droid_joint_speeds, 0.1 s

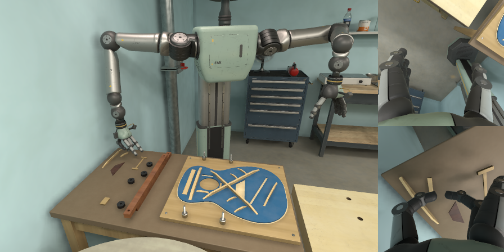R joints 54 108 -131 107 -13 -2 32, 72 -570 35, 5 6 -100, 68 73 7, 14, tips 0 -17 129, 23 101 131, 0 15 130, -23 101 130. L joints 133 80 -137 126 -83 3 -137, 370 413 276, -1 1 -100, 0 -100 -1, 126, tips 0 76 145, 23 -74 147, 0 -74 147, -23 -74 147. Torso joints 930. Base. Camera 1226 -391 670, -90 15 -41, 17 98 -3

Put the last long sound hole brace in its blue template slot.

[-0.42, -0.11, 0.13, -0.17, 0.27, 0.19, 0.15, 0.89, 0.000, 0.000, 0.000, 0.000, 0.000, 0.000, 0.000, 0.000, 0.000, 0.000, 0.000, 0.000, 0.05, 0.00, 0.03, 0.01, -0.06, 0.04, 0.01, 0.00, 0.000, 0.000, 0.000, 0.000, 0.000, 0.000, 0.000, 0.000, 0.000, 0.000, 0.000, 0.000, -0.021, 0.000, 0.000, 0.00]
